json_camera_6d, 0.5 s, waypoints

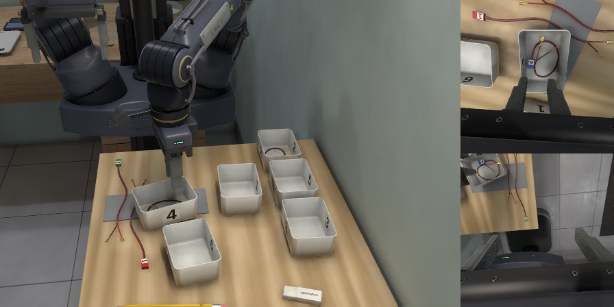R -291 -183 934, -1 83 56, -99 7 -11, 110. L -104 41 954, -1 83 55, -33 -52 79, 29. Camera 659, 1 -83 -55
{"right": {"position": [-0.291, -0.183, 0.934], "rotation": [0.133, 0.551, -0.824, -0.991, 0.069, -0.114], "gripper": 0.110}, "left": {"position": [-0.104, 0.041, 0.954], "rotation": [-0.944, 0.177, -0.277, -0.329, -0.523, 0.787], "gripper": 0.029}}

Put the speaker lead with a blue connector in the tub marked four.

{"right": {"position": [-0.291, -0.183, 0.934], "rotation": [0.133, 0.551, -0.824, -0.991, 0.068, -0.114], "gripper": 0.110}, "left": {"position": [-0.105, -0.012, 0.918], "rotation": [-0.945, 0.173, -0.279, -0.328, -0.525, 0.785], "gripper": 0.060}}
